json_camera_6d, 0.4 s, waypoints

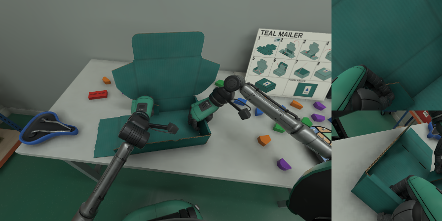R 140 65 580, 10 58 81, -96 26 -7, 3, tips 17 36 124, 24 55 124, 4 54 123, -12 52 121, -27 55 110. L -63 0 573, 2 20 98, 0 98 -20, 0, tips 15 -50 122, 21 -54 126, 6 -51 125, -13 -51 121, -28 -53 109. Base. Head -13 44. Camera 508, 3 -63 -78
{"right": {"position": [0.140, 0.065, 0.580], "rotation": [0.252, 0.771, -0.584, -0.963, 0.260, -0.072], "gripper": 0.003, "thumb": [0.017, 0.036, 0.124], "index": [0.024, 0.055, 0.124], "middle": [0.004, 0.054, 0.123], "ring": [-0.012, 0.052, 0.121], "little": [-0.027, 0.055, 0.110]}, "left": {"position": [-0.063, 0.000, 0.573], "rotation": [1.000, 0.001, -0.016, -0.005, 0.979, -0.202], "gripper": 0.000, "thumb": [0.015, -0.050, 0.122], "index": [0.021, -0.054, 0.126], "middle": [0.006, -0.051, 0.125], "ring": [-0.013, -0.051, 0.121], "little": [-0.028, -0.053, 0.109]}, "base": [0.000, 0.000, 0.000], "head": [-0.225, 0.767]}

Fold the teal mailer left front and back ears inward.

{"right": {"position": [0.142, 0.075, 0.591], "rotation": [0.251, 0.764, -0.595, -0.963, 0.262, -0.071], "gripper": 0.000, "thumb": [0.020, 0.074, 0.104], "index": [0.020, 0.038, 0.117], "middle": [0.005, 0.045, 0.120], "ring": [-0.012, 0.049, 0.119], "little": [-0.027, 0.055, 0.109]}, "left": {"position": [-0.055, -0.008, 0.583], "rotation": [0.999, 0.003, 0.040, 0.005, 0.980, -0.200], "gripper": 0.000, "thumb": [0.014, -0.050, 0.120], "index": [0.022, -0.050, 0.125], "middle": [0.004, -0.050, 0.125], "ring": [-0.013, -0.051, 0.121], "little": [-0.028, -0.053, 0.109]}, "base": [0.000, 0.000, 0.000], "head": [-0.225, 0.767]}
